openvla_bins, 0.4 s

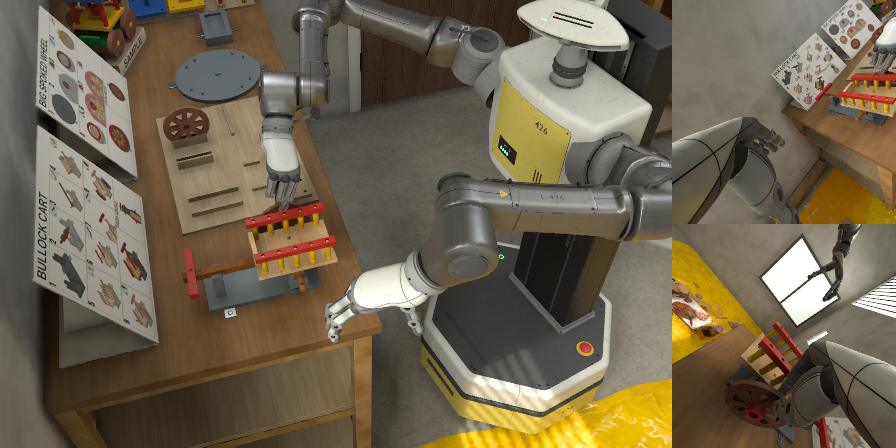R -115 -41 1446, -20 82 54, 26 58 -77, 0, tips 17 39 134, 18 60 136, 7 48 67, -11 46 60. L 63 149 1049, 3 67 74, 100 2 -6, 104, tips 9 10 133, 25 -112 135, 7 -113 135, -11 -113 131. Base. Camera 1174, -3 -67 -74

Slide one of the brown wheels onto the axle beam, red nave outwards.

128 128 128 128 128 128 16 127 122 128 127 135 128 128 128 130 128 127 130 128 128 128 128 128 128 255 128 128 128 128 128 128 128 128 128 128 128 128 128 128 128
